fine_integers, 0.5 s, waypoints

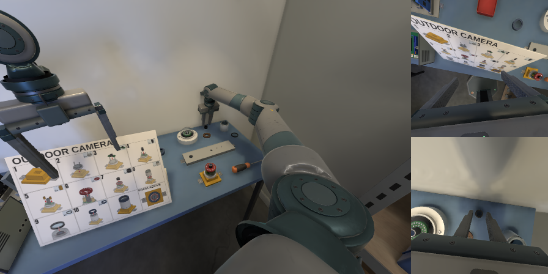R 716 -653 42, 24 -9 -97, -34 -94 0, 39. L 522 -19 289, 0 0 -100, 0 -100 0, 128. Base. Camera 119 -63 552, 57 -56 -60, -70 -72 0
71628,-65337,4242,30266,-5292,3849,3902,52188,-1942,28919,-31399,-5,28,12800,0,0,0

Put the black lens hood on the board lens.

71764,-65315,1850,30269,-5290,3852,3902,52182,-1965,28918,-31404,-6,36,12800,18,-17,0
